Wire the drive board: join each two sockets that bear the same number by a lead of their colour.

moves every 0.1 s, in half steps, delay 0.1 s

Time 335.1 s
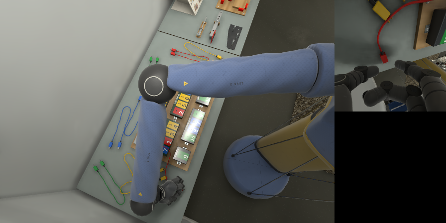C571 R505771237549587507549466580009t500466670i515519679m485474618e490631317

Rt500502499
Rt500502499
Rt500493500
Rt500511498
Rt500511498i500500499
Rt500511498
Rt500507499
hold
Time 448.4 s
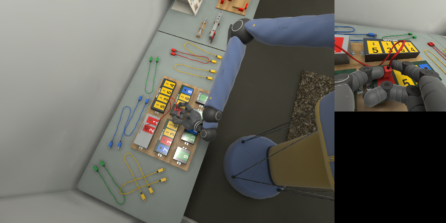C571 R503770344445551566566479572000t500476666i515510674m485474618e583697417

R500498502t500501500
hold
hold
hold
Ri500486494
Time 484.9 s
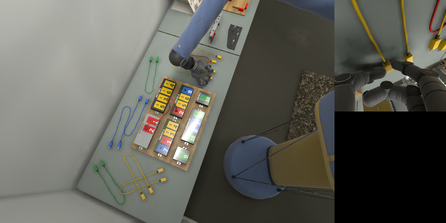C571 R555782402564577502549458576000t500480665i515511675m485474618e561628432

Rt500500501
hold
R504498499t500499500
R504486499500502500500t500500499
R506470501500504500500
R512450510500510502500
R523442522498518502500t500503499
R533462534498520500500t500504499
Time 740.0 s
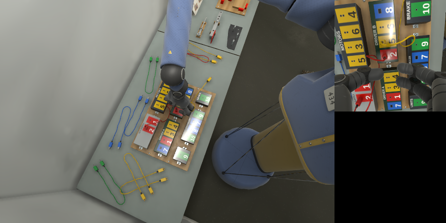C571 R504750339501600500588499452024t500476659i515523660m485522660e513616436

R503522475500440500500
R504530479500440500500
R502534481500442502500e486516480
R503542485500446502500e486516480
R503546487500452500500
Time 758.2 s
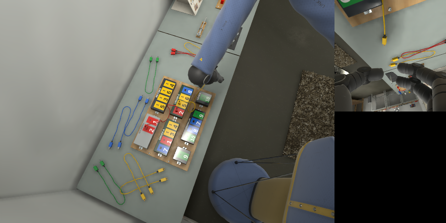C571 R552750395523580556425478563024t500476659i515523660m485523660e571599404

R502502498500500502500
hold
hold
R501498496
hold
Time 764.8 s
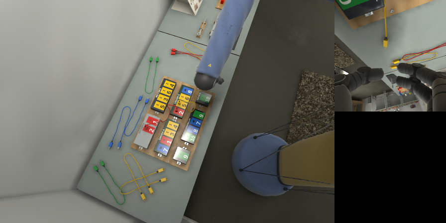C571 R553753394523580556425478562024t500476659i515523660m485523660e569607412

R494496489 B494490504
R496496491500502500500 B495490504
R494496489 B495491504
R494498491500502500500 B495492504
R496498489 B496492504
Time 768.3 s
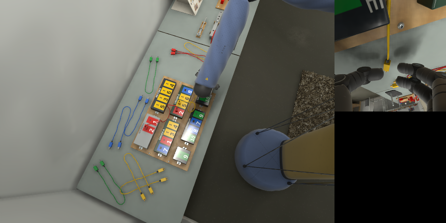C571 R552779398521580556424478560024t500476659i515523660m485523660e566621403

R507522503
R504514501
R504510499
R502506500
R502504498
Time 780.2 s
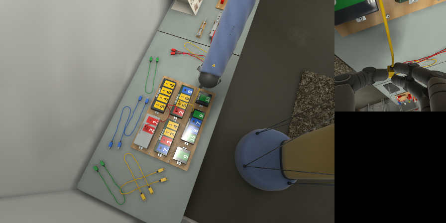C571 R550759397512584552426473562006t500485658i515515660m485513666e570606412

R432432459483504544500
R421456455479508549500e536486558
R417476452480512551500e536524564
R417488452478516553500e536556568
R421496455478518553500e530570557
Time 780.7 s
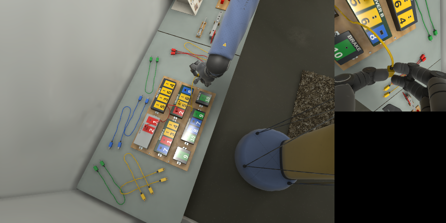C571 R530747386479590537445457572006t500485658i515515660m485513666e579596427

R424500456480520553500e520564537
R425500454480524553500e505554513
R427500452480526551500e493548497
R425502452482528551500
R423504450483532548500
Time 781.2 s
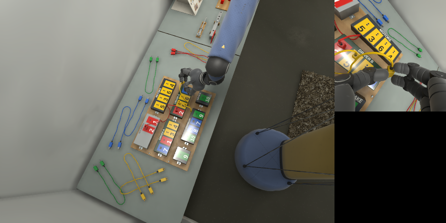C571 R510746374448580530483456588006t500485658i515515660m485513666e581609432

R420504449483534548500
R416508448485534546500
R414514446487534546500
R413526444488534541500
R418540447491532537500
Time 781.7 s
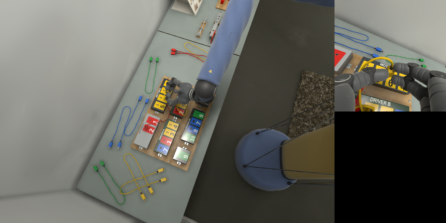C571 R487748361430560539526471592006t500485658i515515660m485513666e572626417

R439552459495524526500
R461558471497516517500
R485552487
R499542494499502504500
R504524497500500502500
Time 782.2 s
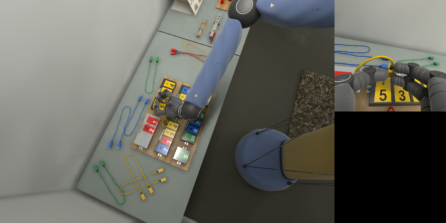C571 R475761354428551548544481588006t500486658i515515660m485513666e568645397

hold
hold
hold
hold
R501502496495504497500
R501506496493510495500
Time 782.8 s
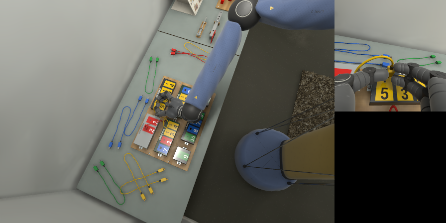C571 R475763353428550548544481588006t500486658i515515660m485513666e568647396

R501508494491512494500
R502510491491512494500
R500506492491512494500
R503506493491512494500
R503504495493506495500
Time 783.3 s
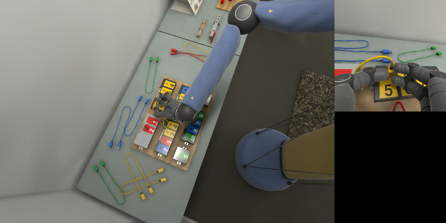C571 R475766352436558550552485584006t500486658i515515660m485513666e568651394

hold
hold
hold
R501498496
R499500496502498500500
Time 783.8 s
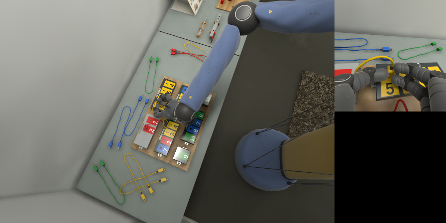C571 R475767352438561550554487583006t500486658i515515660m485513666e568652394

R500502498
R502502500
R502502500
R502502500
R502502498
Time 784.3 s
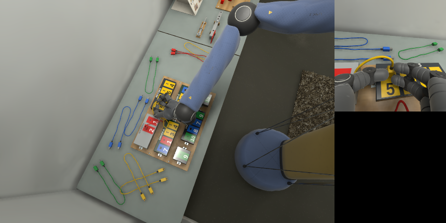C571 R474768352438561550553486584006t500486658i515515660m485513666e568652393

R504502497
hold
hold
R502502498
hold
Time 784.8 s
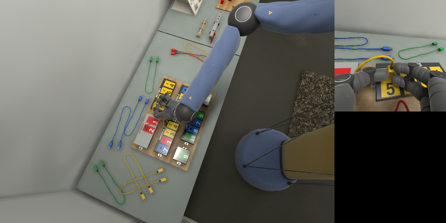C571 R474769352438560550553486584006t500486657i515515660m485513666e568652393

R504502497
hold
Rm500496499
hold
Rm500496500
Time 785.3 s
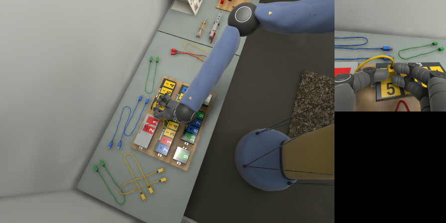C571 R474769352438560550553486584006t500486657i515515660m485513666e568652393

hold
hold
R502502498
R502504498
hold
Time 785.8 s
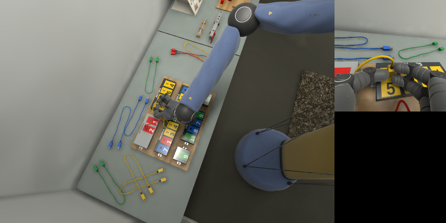C571 R474769352438561550553486584006t500486657i515515660m485513667e568653393

hold
hold
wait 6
R502496498
R502492498
R502488498
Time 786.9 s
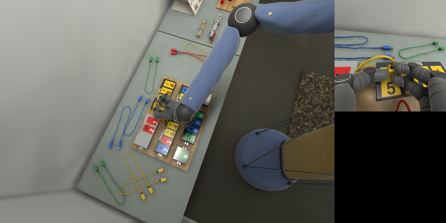C571 R474770352438561550553486584006t500486657i515515660m485513668e568653393

R502486498
R502484498
R500486498m500496499
R500490498m500496500
Ri500495498
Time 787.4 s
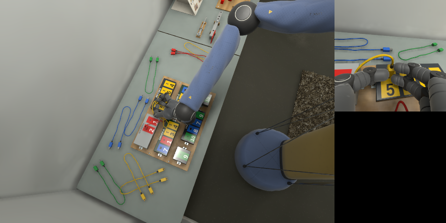C571 R474767352438561549553486584005t500486657i515516661m485512668e568651394

hold
hold
R496496501
R493496504
R489494504
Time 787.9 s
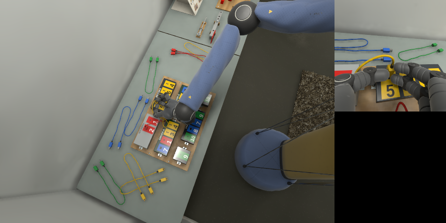C571 R473767353438561550553486584005t500487657i515516661m485512669e568651394

R488494502
R492494502
hold
hold
hold
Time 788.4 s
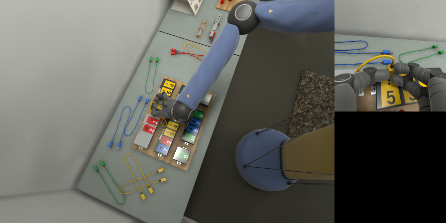C571 R471767354438561550553486584005t500487657i515516661m485512669e568650393

R507496494500502502500
R513498491500506502500
R514498489500506502500
R514500491502506502500
R514500491502506502500
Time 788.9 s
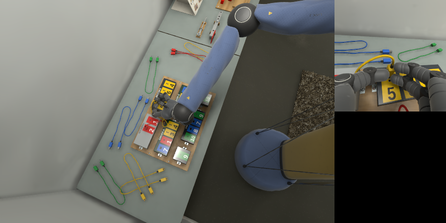C571 R473766353439560551555486582005t500487657i515516661m485512669e568652392

R514498491502508502500
R509496492
R505498495
hold
hold
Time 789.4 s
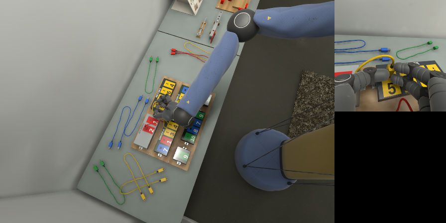C571 R475767352440559554559486580004t500487657i515516661m485512669e568655389

R504498499502502502500
R504498499504504501500
R502500498
R500500498
R502500502
R502500502
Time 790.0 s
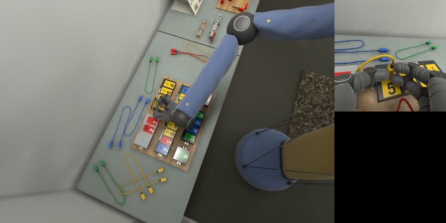C571 R475767352441558557560485578004t500487657i515516661m485512669e568657386

R502500500
R502500498
R502500498
R502502498
hold
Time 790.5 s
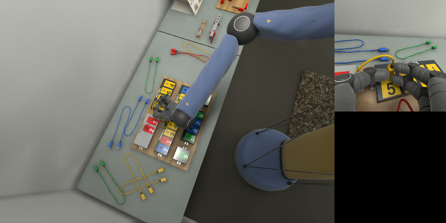C571 R475768352441558557560485578004t500487657i515516661m485512669e568657386

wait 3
R502498498
hold
hold
R502500498
R502502498
hold
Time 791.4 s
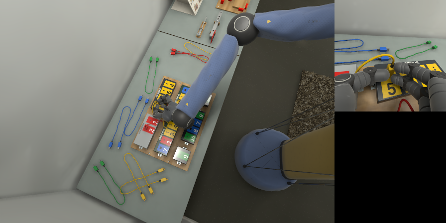C571 R474769352441558557560485578004t500487656i515516661m485512669e568657386

Rm500496499
Ri500496498m500496500
hold
hold
Ri500495498
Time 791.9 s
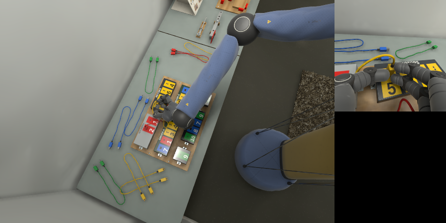C571 R475769352441558557560485578004t500487656i515516661m485511670e568658386

R500500498
R497502496
hold
Rm500497499
hold
hold
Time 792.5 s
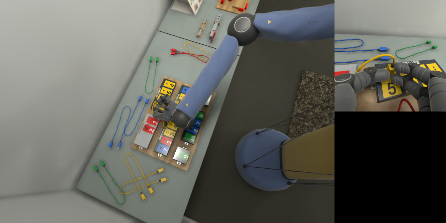C571 R474769352441558557560485578004t500488656i515517661m485512670e568658386

R498504498
hold
R498506498i500497499m500498500
hold
hold
hold
